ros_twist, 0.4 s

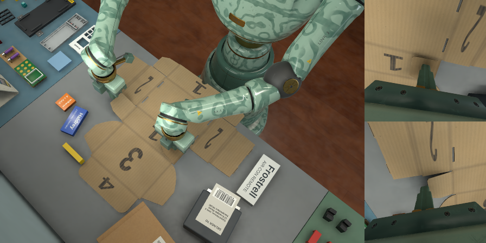R 550 -179 34, 1 -1 -100, -3 100 -1, 0. L 547 88 20, 0 0 -100, -2 100 0, 0. Base. Camera 791 316 935, -32 -26 -91, -65 76 1

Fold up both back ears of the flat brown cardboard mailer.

right_twist: {linear: {x: -0.004, y: 0.101, z: 0.073}, angular: {x: 0.00, y: 0.00, z: 0.00}}
right_gripper: {position: 0.000}
left_twist: {linear: {x: 0.000, y: 0.000, z: 0.000}, angular: {x: 0.00, y: 0.00, z: 0.00}}
left_gripper: {position: 0.000}
cmd_vel: {linear: {x: 0.000, y: 0.000}, angular: {z: 0.000}}
